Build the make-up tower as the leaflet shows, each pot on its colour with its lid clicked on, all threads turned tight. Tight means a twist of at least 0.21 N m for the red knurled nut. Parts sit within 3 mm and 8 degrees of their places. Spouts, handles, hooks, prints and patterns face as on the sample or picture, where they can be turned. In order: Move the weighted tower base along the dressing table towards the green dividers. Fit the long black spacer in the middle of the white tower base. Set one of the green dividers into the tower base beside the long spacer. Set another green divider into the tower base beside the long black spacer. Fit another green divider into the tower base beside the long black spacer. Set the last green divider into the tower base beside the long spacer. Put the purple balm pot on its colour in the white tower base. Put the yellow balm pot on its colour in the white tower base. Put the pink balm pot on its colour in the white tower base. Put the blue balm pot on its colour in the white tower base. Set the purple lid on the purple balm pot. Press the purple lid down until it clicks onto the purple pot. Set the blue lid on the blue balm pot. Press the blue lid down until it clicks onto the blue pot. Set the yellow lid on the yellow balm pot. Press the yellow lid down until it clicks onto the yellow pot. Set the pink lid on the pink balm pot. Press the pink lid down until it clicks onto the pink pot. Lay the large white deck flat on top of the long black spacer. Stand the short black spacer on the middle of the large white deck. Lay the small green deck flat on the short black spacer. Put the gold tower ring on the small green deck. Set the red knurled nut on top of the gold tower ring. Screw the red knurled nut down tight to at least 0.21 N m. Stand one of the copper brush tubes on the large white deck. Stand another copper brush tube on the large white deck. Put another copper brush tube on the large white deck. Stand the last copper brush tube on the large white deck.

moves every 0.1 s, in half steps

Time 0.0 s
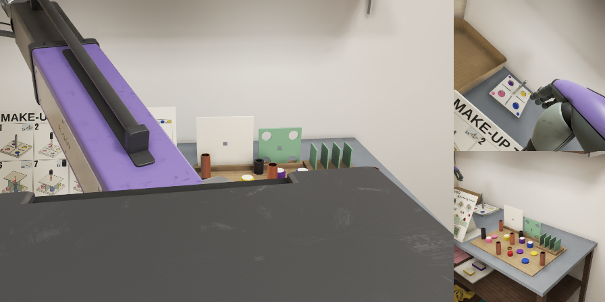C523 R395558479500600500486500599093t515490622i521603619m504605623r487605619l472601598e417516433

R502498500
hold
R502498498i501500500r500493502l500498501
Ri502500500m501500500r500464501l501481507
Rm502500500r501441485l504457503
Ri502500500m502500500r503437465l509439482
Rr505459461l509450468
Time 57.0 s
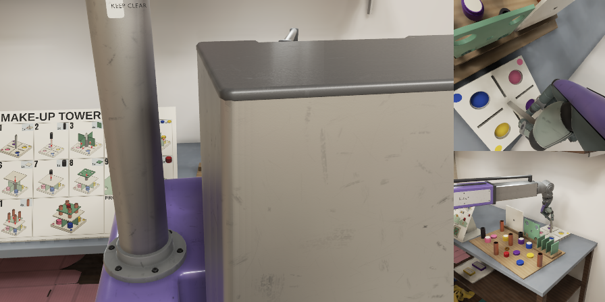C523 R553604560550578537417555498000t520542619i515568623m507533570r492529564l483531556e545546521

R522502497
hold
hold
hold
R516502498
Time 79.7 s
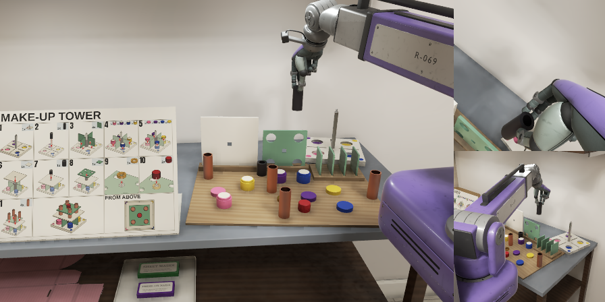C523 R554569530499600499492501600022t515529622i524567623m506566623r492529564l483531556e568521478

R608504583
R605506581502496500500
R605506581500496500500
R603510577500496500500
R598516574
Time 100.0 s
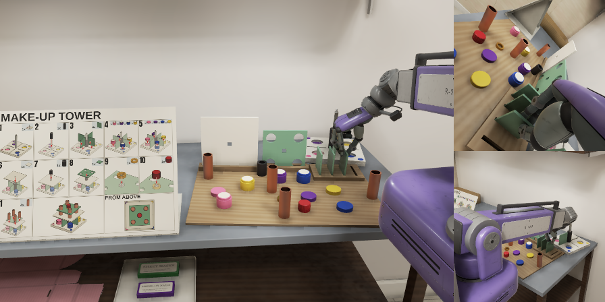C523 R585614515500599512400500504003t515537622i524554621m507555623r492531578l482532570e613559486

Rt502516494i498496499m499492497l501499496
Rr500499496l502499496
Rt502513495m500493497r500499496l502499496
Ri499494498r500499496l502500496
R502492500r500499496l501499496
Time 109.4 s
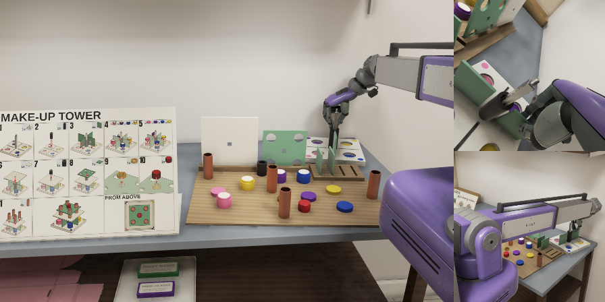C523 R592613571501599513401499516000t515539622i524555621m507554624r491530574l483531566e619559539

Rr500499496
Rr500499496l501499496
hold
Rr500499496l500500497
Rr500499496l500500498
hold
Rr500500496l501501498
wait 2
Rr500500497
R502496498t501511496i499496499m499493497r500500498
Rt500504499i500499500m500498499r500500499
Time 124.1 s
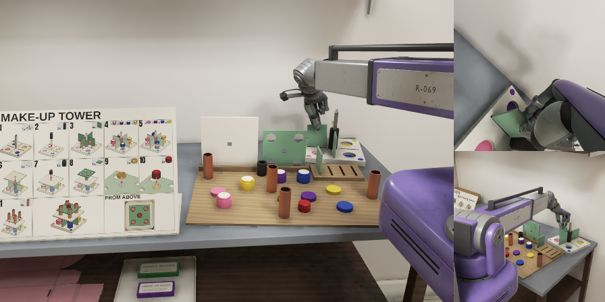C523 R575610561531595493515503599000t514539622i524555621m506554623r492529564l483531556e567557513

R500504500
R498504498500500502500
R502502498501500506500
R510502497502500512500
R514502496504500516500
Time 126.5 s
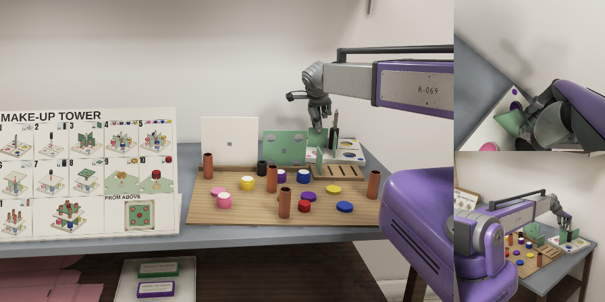C523 R576613561521598494514502599004t514537622i524556622m506556623r492529564l482531556e573559512

Rt500495500i500505501m500506500r500500501l501500501
Ri500506501r500501505l500500502
Rt501497500r500501506l500500507
Ri500502500m500502500l500500510
Rr499502508l500500510
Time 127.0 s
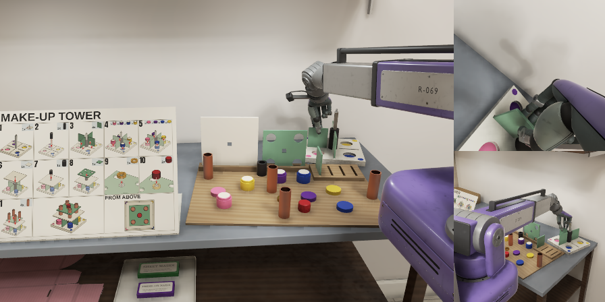C523 R576613561521598495514502599014t515533622i524562623m506562623r492530571l482531563e573559512

Rr500501503l500500506
Rr500501503l500500504
Rr500501503l500501502
Rl500501502
Rl500501502
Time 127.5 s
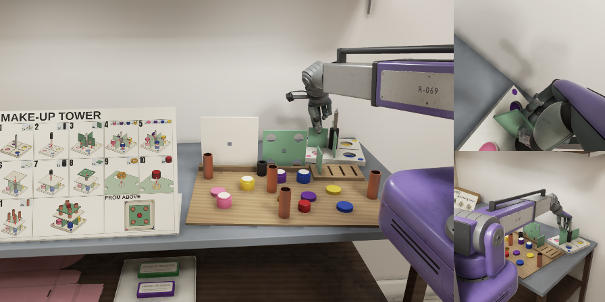C523 R576613561521598495514502599014t515533622i524562622m506562623r492531577l482531569e573559512

Rl500501502
hold
hold
hold
hold
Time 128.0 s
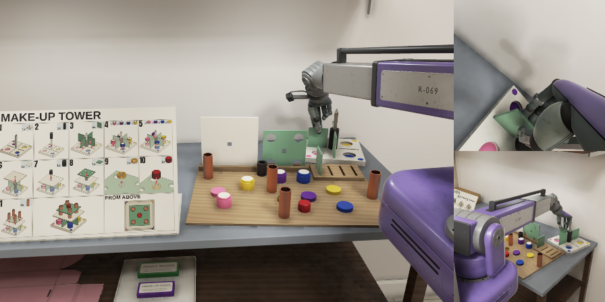C523 R576613561521598495514502599014t515533622i524562622m506562623r491532578l482532570e573559512

hold
R502482498
R502468498
R496464499
R490470497500502500500
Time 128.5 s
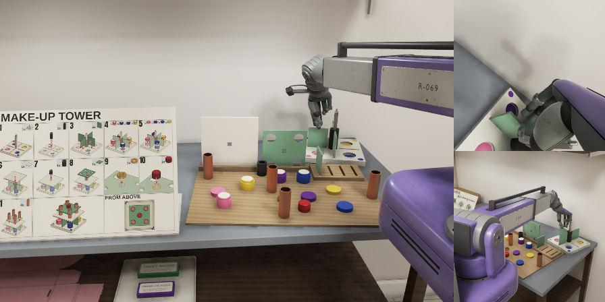C523 R575608561521598495514502599014t515533622i524562622m506562623r491532578l482532570e572555512

R476480483506518501500
R469488464513536504500
R476492441517552506500
R492496424519564508500
R507498416519570510500
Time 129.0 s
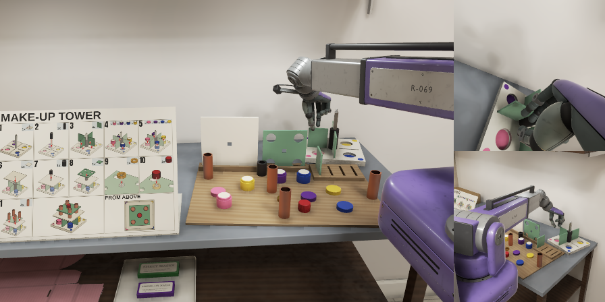C523 R570606549515599500552492585014t515533622i524562622m506562623r491532578l482532570e562554502

R515498413520572512500
R521496413518572512500
R521498411516572512500
R517500413512572515500
R511502414510572517500
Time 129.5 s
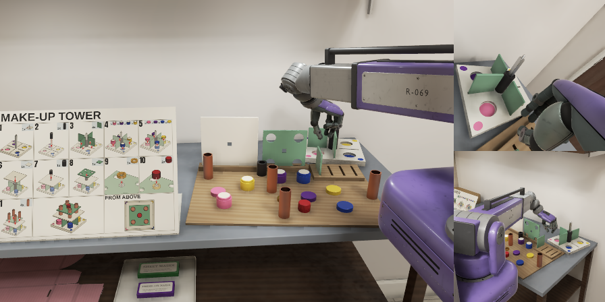C523 R574606527506599508593492537014t515533622i524562622m506562623r491532578l482532570e558555488

R498502422510570517500
R487504429508564515500
R474506455504544512500
R471506478499524506500
R479502495498510502500
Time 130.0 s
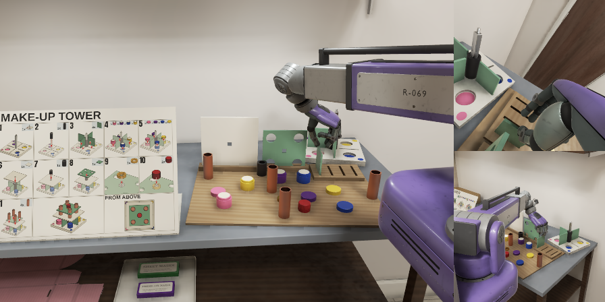C523 R569607515501599513600499499014t515533622i524562622m506562623r491532578l482532570e553554484

R492500499
hold
hold
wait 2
R502512500500498500500
R504526499500496500500
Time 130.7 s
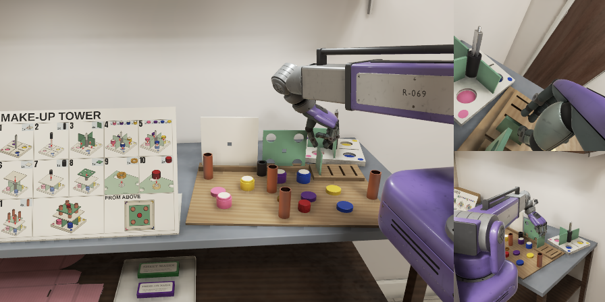C523 R568608515501599512600500497014t515533622i524562622m506562623r491532578l482532570e552555484

R504530499500494502500
R504526499t500501500i500501500m500499500
R502514500t500505500i500498500m500496500
R502506500500500500500
Rm500495500
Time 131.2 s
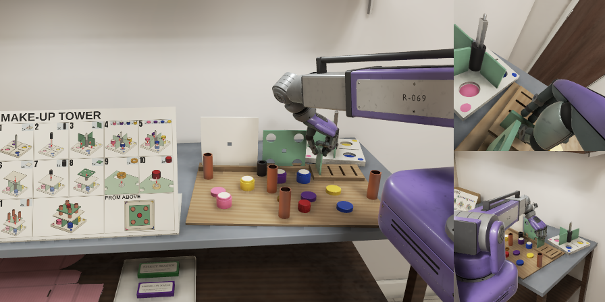C523 R568614515500599512600500500011t515535622i524562623m506560623r491532578l482532570e553560484

Rt500504500i500498499m500495500
Ri500497499
Rt500504500m500495500
Rt500499500i500501501m500501500
hold
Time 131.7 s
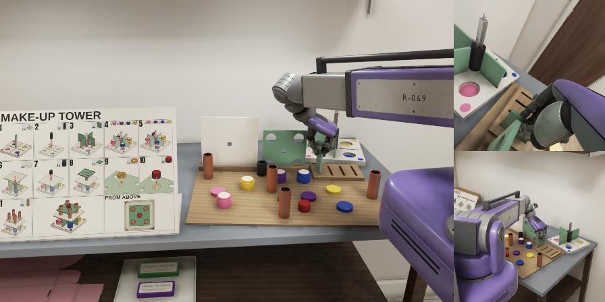C523 R568614515500599512600500500003t515538622i524558622m506555624r491532578l482532570e553560484

Rm500501499
Ri500498500
Ri500496499
Ri500495499
Ri500496499
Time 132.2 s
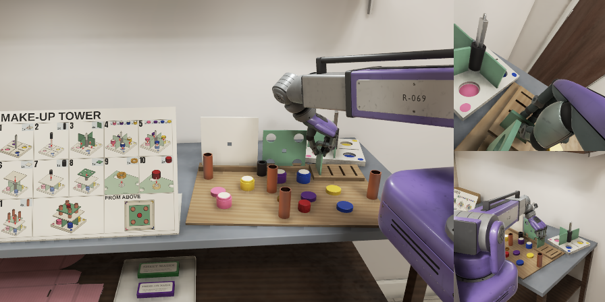C523 R568614515500599512600500500004t515537622i524557622m506556623r491532578l482532570e553560484

Ri500497499
Rt500503499i499500500m500499500
Rt501509497i499498499m500496498r500499498l501500499
Rt501514495i499496499m500494497r500499496l502499496
Ri499494498m500494497
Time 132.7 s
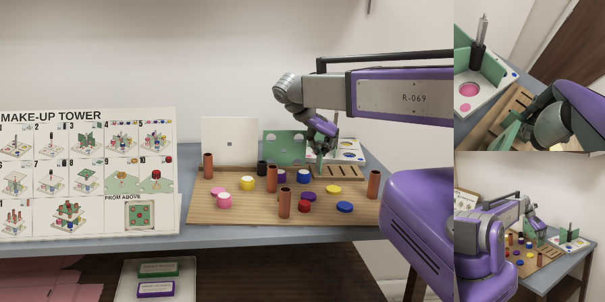C523 R568614515500599512600500500002t515539621i523556621m506555622r492531577l482532569e553560484

R502492498i499493498r500499496l502499496
R502480498r500499496l502499496
R502468500m499494497r500499496l501499496
R502464500r500499496l501499496
R508468503500496500500i499495498r500499496l501500497
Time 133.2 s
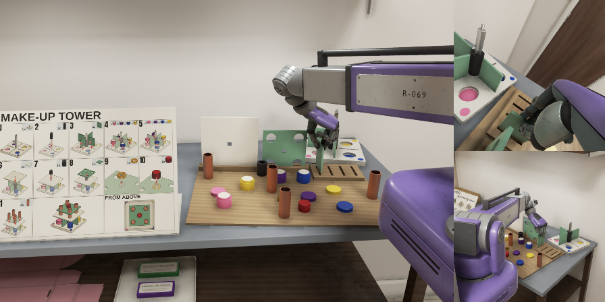C523 R568608515500599512600500500000t515539622i524554621m506555622r492529571l484530562e553555484

R521480507500486500500t502512495r500499496l501500497
R539488517498472500500r500499496l500500498
R558494529498456502500
R575496537498442502500r500500496l500501499
R586496541500434502500
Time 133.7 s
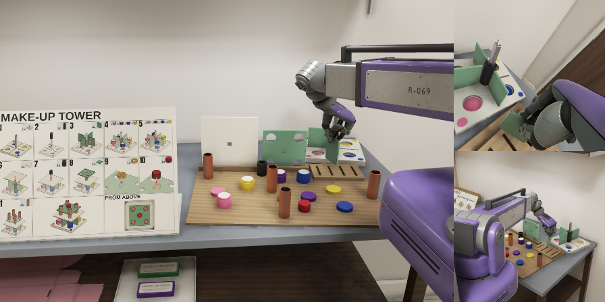C523 R581606522495599509594502534000t515539622i524554621m506555622r492529567l483530558e566553482

R591496545503430504500
R591496545505430505500r500500497l500501499
R589498547505430505500
R585500549507430505500
R578502556507430505500
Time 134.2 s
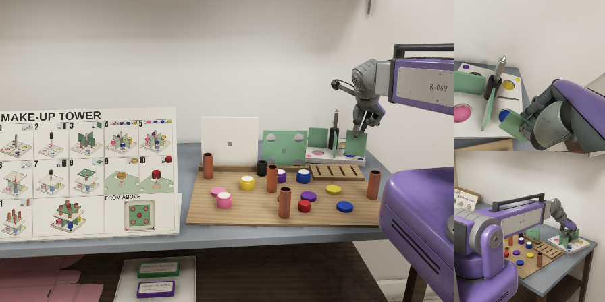C523 R602606534486599505557504582000t515539622i524554621m506555622r492529565l483531556e596552481

R567502568509430507500
R545504579511438507500
R511508583511452505500
R488510574506466503500
R475510554504482501500
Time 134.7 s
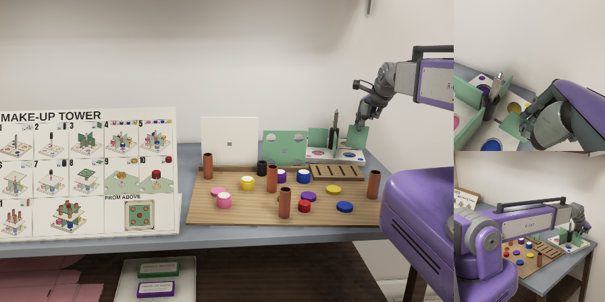C523 R607608553480598503516500599000t515539622i524554621m506555622r492529565l483531556e615555497

R478506529502494502500
hold
R498498502
hold
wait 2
R498500498497502504500
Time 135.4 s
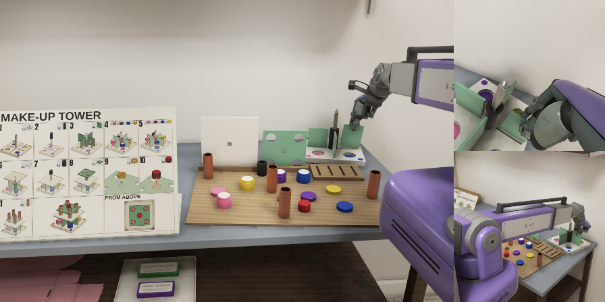C523 R604609555480598504516499599000t515539622i524554621m506555622r492529565l483531556e614557500

R496502499495504509500
R498502500495504509500
R502504502
R504504501
R504504499
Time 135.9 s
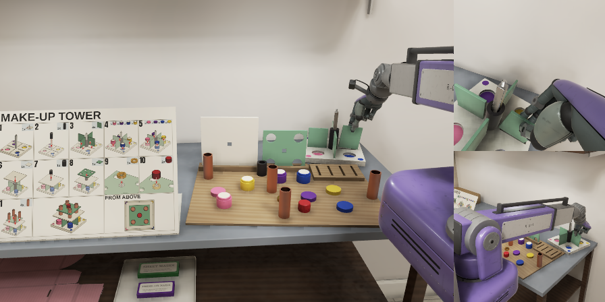C523 R604610556475597501518503598000t515539622i524554621m506555622r492529565l483531556e615557502

R506504499
R506504497
R502504498499500494500
R494502499498500488500
R488502502498500486500
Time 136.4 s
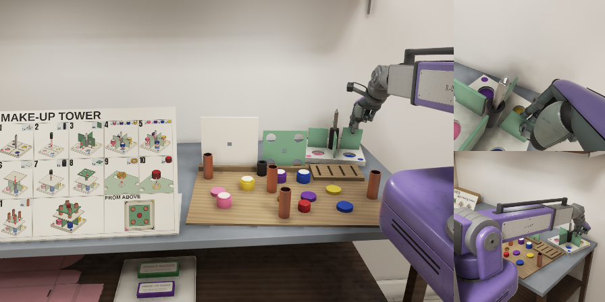C523 R604612556479598501518503598000t515539622i524554621m506555622r492529565l483531556e613558502

R488502502498500488500
R494506501
R498508498
R500506498
hold
R502498500m499495498r500500498
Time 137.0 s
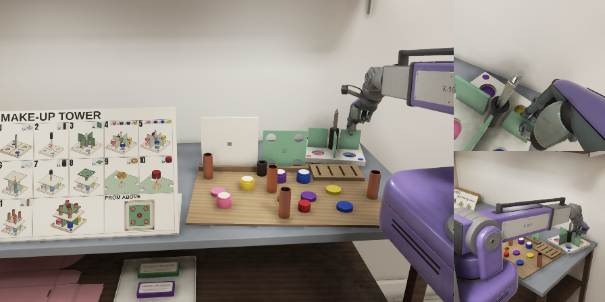C523 R603613556484599500518503598000t515539622i524554621m506555622r492529564l483531556e610559503

hold
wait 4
R499498496
Rt502509497i499496499m500496499
Rt501503499i500499500m500499500r500500499
Rt500499500i500501500m500501500r500500501
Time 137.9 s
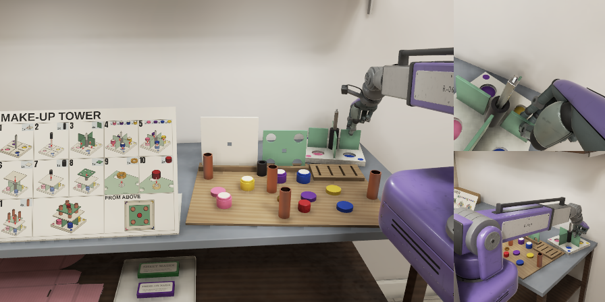C523 R602613556484599500518503598001t515539622i524555621m506555623r492529564l483531556e610559503

Rr499500500
Ri500501500m500501499r500500499
Rt500499500m500501500r500500499
Rt500497500i500504501m500503500r501500500
Rt500495499i500507501m500505500r500500503l500500502
Rt500496500i500506501m500504500r499501506l500500508
Rt500498500l499500510
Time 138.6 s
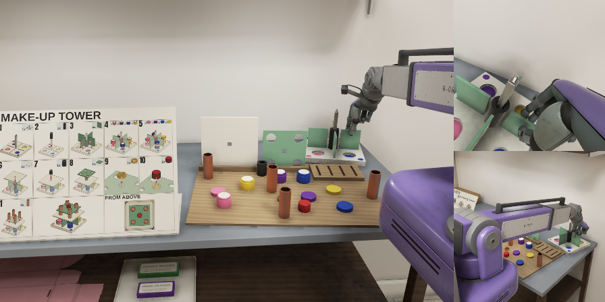C523 R602613556484599500518503598014t515533621i524562623m506561622r492529569l483531560e610559503

Rm501501500r499503507l500500506
Rr499502507l500500506
Rr500500505l500500505
Rr500500504
Rl500501502
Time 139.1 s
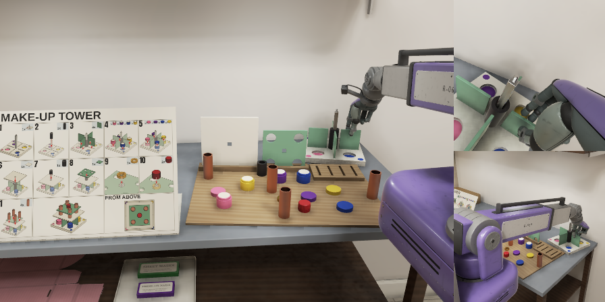C523 R602613556484599500518503598014t515533622i524563623m507562622r492531577l482531569e610559503

Rl500501502
hold
R502494498
R502482498l500501501
R502468498t500497500i500503500m500504500
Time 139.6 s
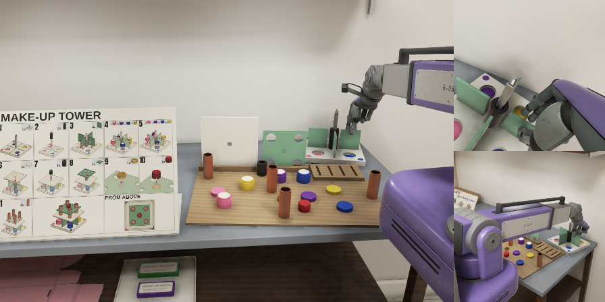C523 R602611556484599500518503598014t515533622i524563623m507562622r492531578l482532570e610558503

R503460496t500493500i500506500m500507500
R504456487500502498500t500490500i500509500m500510500
R498444466497504496500t500489500i500511500m500511500
R483438444495506493500t500489500i500511500m500511500
R452440426492512487500t500490500i500510500m500510500
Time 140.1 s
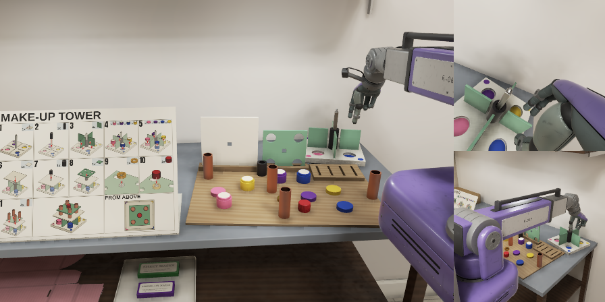C523 R601598548488599499521504598042t515519622i524576623m507576622r492531578l481532570e607547497

R423452419492516483500
R401466418489518479500
R393480421489518479500
R387490426489520479500
R384496428491520477500
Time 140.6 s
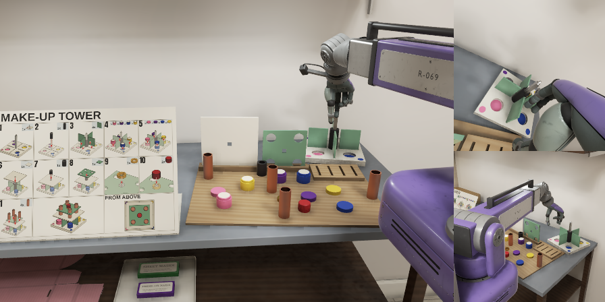C523 R576592528505600491538506592052t515514622i524581623m507581622r492531578l481532570e578539482

R382498431491518477500
R382500433491518477500
R384500432491518479500
R389502436493518479500
R408504445494516483500
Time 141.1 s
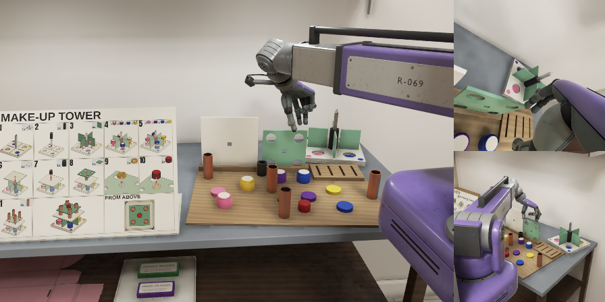C523 R547592511522596484553502585052t515514622i524581623m507581622r492531578l481532570e543540474

R430516459494512487500
R452548472497508490500
R467582480497504492500
R482604488497502496500
R491606493
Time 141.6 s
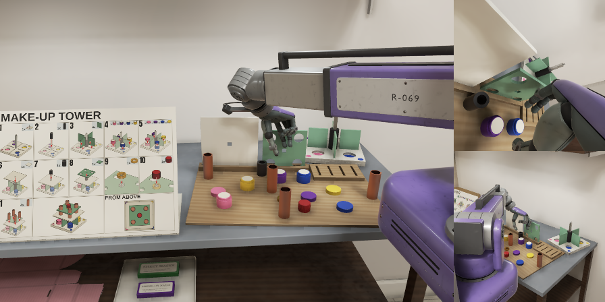C523 R538609505528594480558500582052t515514622i524581623m507581622r492531578l482532570e528554472

R497582496
R500550498
R502522500
hold
hold
R502498498
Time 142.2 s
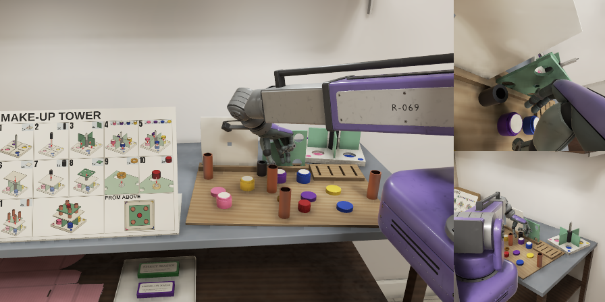C523 R537619505528594480558500582052t515514622i524581623m507581622r492531578l481532570e527565472

R502506498
R502514500
R502524500
R502528500t500501500i500497500m500499500
R502526500t500504500i500494500m500496500
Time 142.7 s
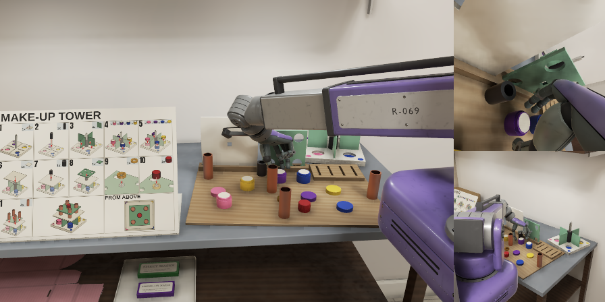C523 R537624505528594480558500582051t515515622i524580623m507581622r492531578l481532570e527569472

R502518500i500494500
Ri500495500m500496500
Ri500496500m500496500
Rt500501500i500496500m500496500
Rt500502500i500496500m500496500
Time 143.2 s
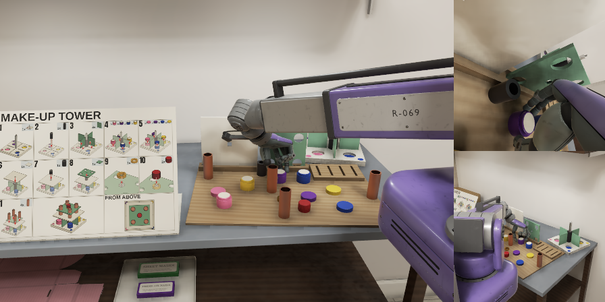C523 R537626505528594480558500582040t515518622i524572623m507574622r492531578l481532570e527571472

Rt500503500i500496500m500496500
Rt500504500i500496500m500496500
Rt501500500i500501500m500496500
Rt500499500m500496501
Rm500496501
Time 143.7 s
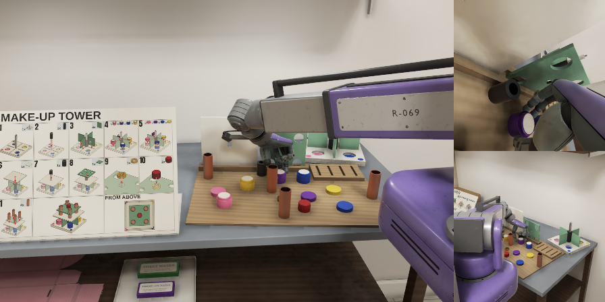C523 R537626505528594480558500582037t515519622i524571623m507570623r492531578l481532570e527571472

Rt500508499i499496500m500499500r500500499l501500500
Rt501515497i499493499m499497498r500499496l501499496
R500492500t501512498i499495499m500499498l502499496
R502478500t501511498i499494499m500495498r500499496
R502456500t501511498i499492499m500494498r500499496l502500496
R504432499t501513497i499491499m500493498r500499496l501500496
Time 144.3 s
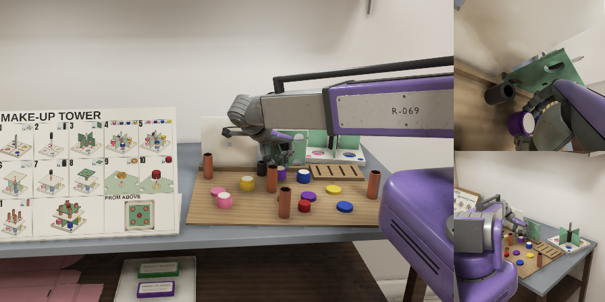C523 R537622505528594480558500582034t515521622i524570623m507570623r492530574l483531566e527567472

R504406503t501514497r500499496
R509386511r500499496l501499496
R517376524500502500500t501516496i499491498m499492498r500499496l501500496
R528380541t501518495i499490498m499491497r500499496
R543404563t501519495r500499496l500500497
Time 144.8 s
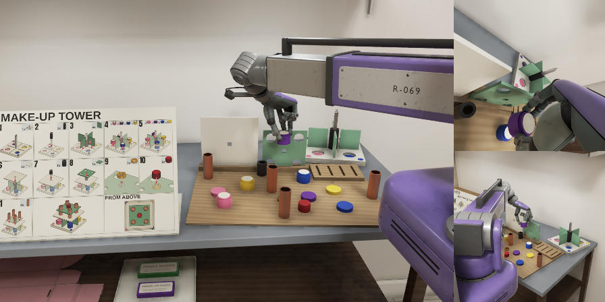C523 R539597509527594480558500581033t515521622i524570623m506569623r492529569l484531560e530544476

R556440587500502498500r500500496
R566474604
R571492614502502500500t502519495r500500497
R573496611502502500500
R573498613502502500500
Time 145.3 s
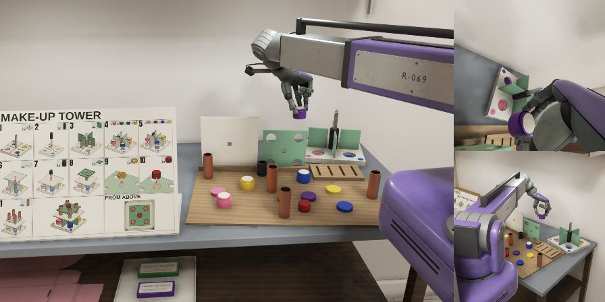C523 R556587535527594479560500580033t514521622i524569623m506569623r492528565l483531557e541538500

R574500615
R573500613502502500500
R571510608502502500500
R566532600
R553564582
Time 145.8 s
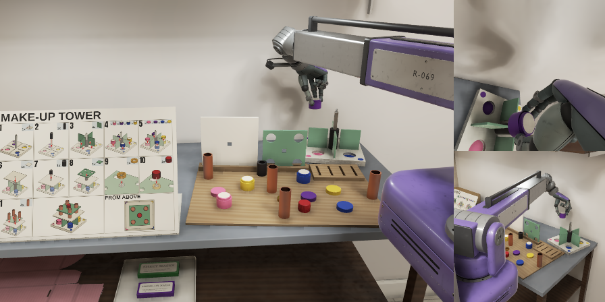C523 R573589564527594479561500579033t514521622i524569623m506569623r492528565l483531557e555540527

R538598560502500500500
R525618537
R514624518
R507602505
R504572499
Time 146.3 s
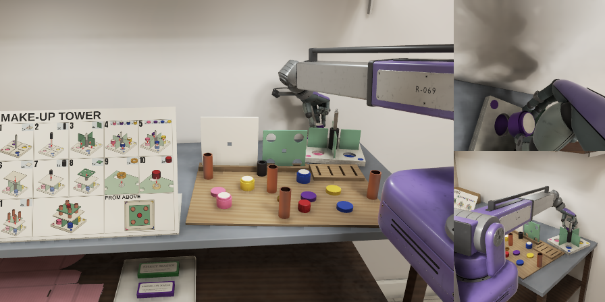C523 R579614573527594479561500579033t514521622i524569623m506569623r492528565l483531557e559564536

R502538500
hold
hold
R502498498
hold
hold
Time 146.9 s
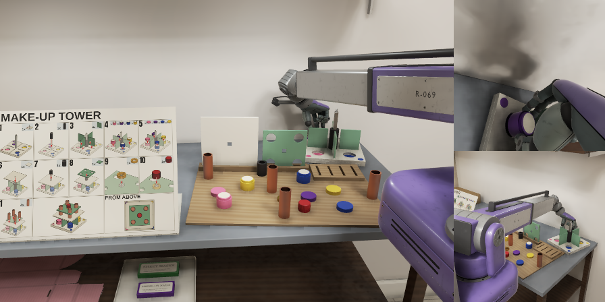C523 R579622573527594479561500579033t514521622i524569623m506569623r492528565l483531557e559568536

R502498500503502504500
R504498499505502505500
R504502497504500503500
R504508497
R502510498
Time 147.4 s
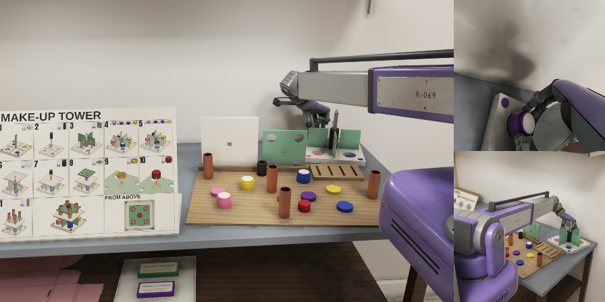C523 R579623573525595481562499579033t514521622i524569623m506569623r492528565l483531557e561569535

R502510500
R502510500
R502510500
R502506498
hold
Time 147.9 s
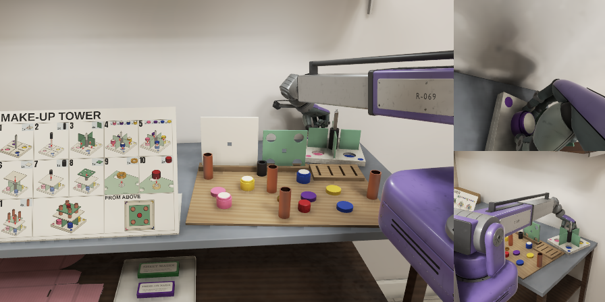C523 R579625573525595481562499579033t514521622i524569623m506569623r492528565l483531557e561571535

hold
hold
R502506498
R502508498
hold
hold
R502498500i498489498r500501498
hold
hold
R502500498
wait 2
Rt502510498i499494499m500495498
R502498498t500501500i500499500m500499500r500500499
Rt500499500i500501500m500501500r500500501
Rr499500500
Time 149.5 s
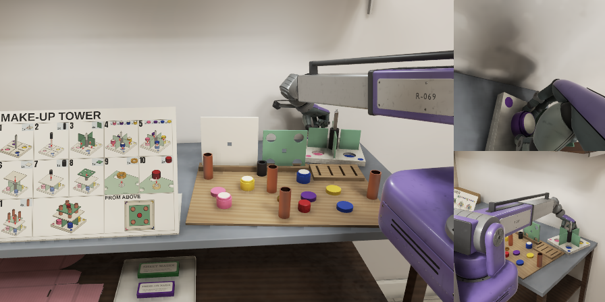C523 R579625573525595481562499579035t514520622i524570623m506570623r493529564l483531557e560571535

Rt500499500i500501500m500501500r500500499
Ri500501500m500501500r500500499
Rt500496500i500505500m500505500
Rt501496500i500507500m500506500r500500503l499501504
Rt501497500i500505500r499501509l500500505
Rt501500500l500501509
R502492498m501501500r499502508l500501507
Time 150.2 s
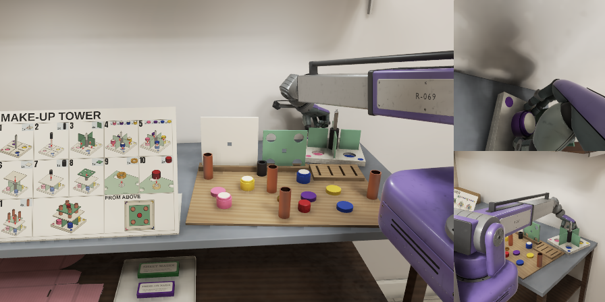C523 R579625573525595481562499579046t514516622i524577623m506577623r492529570l482531561e560571535

R502478498r499502506l499501507
R502464498r500501503l500500502
R502452500r500501502l500501502
R502440498l500501503
R499420494500498502500
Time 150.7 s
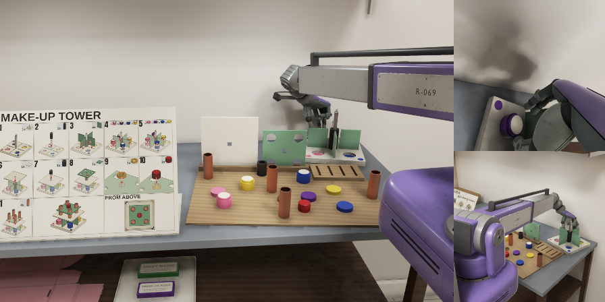C523 R579616573525595481562499579046t514517622i524577623m507577623r492531577l482532568e561563535

R494400485501496504500t501498500i500503500m500503500l500500502
R482386468499490506500t501497500m500504500l500500501
R469390446497482508500i500503500
R451416422498472512500
R439446401496466517500t500499500
